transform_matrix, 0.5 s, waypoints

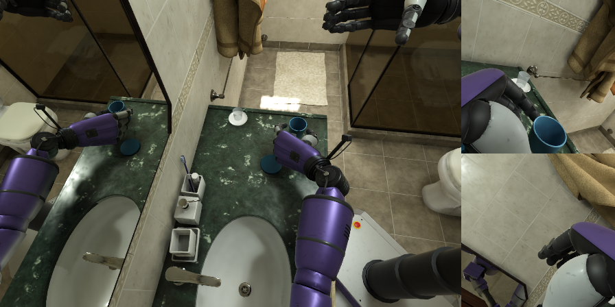R 669 -5 538, -12 99 -1, 99 12 -3, 168, tips 26 -19 216, 37 182 218, 7 183 219, -22 184 213, -49 181 180. L 721 89 80, 48 -69 -54, -82 -57 0, 49, tips 27 -30 217, 27 -135 219, 11 -76 130, -17 -70 116, -38 -69 105. Camera 347 611 950, 44 -23 -87, -57 -82 -7
right matrix: 0.029 0.992 -0.124 0.669 0.009 0.123 0.992 -0.005 1.000 -0.030 -0.005 0.538; gripper: 0.168; thumb: 0.026 -0.019 0.216; index: 0.037 0.182 0.218; middle: 0.007 0.183 0.219; ring: -0.022 0.184 0.213; little: -0.049 0.181 0.180
left matrix: 0.306 -0.822 0.480 0.721 -0.442 -0.569 -0.693 0.089 0.843 0.000 -0.538 0.080; gripper: 0.049; thumb: 0.027 -0.030 0.217; index: 0.027 -0.135 0.219; middle: 0.011 -0.076 0.130; ring: -0.017 -0.070 0.116; little: -0.038 -0.069 0.105

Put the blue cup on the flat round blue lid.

right matrix: 0.030 0.992 -0.124 0.669 0.007 0.124 0.992 -0.004 1.000 -0.031 -0.004 0.539; thumb: 0.026 -0.018 0.216
left matrix: 0.311 -0.819 0.483 0.725 -0.443 -0.574 -0.688 0.084 0.841 0.000 -0.541 0.076; gripper: 0.039; thumb: 0.026 -0.037 0.217; index: 0.026 -0.126 0.219; middle: 0.011 -0.076 0.129; ring: -0.017 -0.070 0.115; little: -0.037 -0.068 0.104
